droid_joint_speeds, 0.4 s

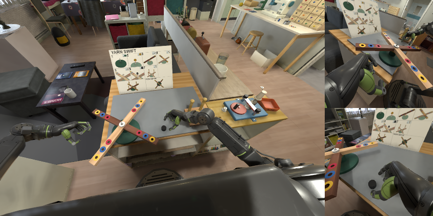R joints 5 36 -24 116 56 -53 28, 393 -91 61, -16 60 -78, 97 26 0, 37, tips 15 11 124, 15 83 126, 7 44 74, -10 40 66, -21 39 59. L joints 14 61 -21 71 125 -80 -36, 375 353 77, -43 -64 -64, -83 56 0, 29, tips 16 -16 107, 16 -77 107, 6 -43 74, -10 -40 66, -21 -39 59. Torso joints 443. Head -9 53. Camera 95 -10 623, 59 -9 -80, -15 -99 0

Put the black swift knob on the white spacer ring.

[-0.01, 0.00, -0.01, -0.02, 0.01, 0.02, -0.02, 0.62, 0.000, 0.000, 0.000, 0.000, 0.000, 0.000, 0.000, 0.000, 0.000, 0.000, 0.000, 0.000, 0.000, 0.000, 0.000, 0.00, 0.00, 0.00, 0.00, 0.00, 0.00, 0.00, 0.70, 0.000, 0.000, 0.000, 0.000, 0.000, 0.000, 0.000, 0.000, 0.000, 0.000, 0.000, 0.000, 0.000, 0.000, 0.000, 0.000, 0.00, 0.00]
